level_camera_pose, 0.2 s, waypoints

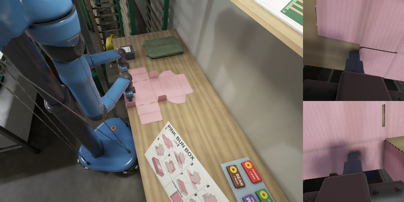R -168 955 717, 0 100 0, 26 0 -97, 0. L -230 958 969, 0 100 1, 25 1 -97, 0. Base. Camera 970, -1 81 59, 100 1 0
R458739429500600500526500403000 L442740492500600501525501403000 B500500500

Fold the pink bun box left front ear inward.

R458740429500600500526500403000 L443739491500600500525500403000
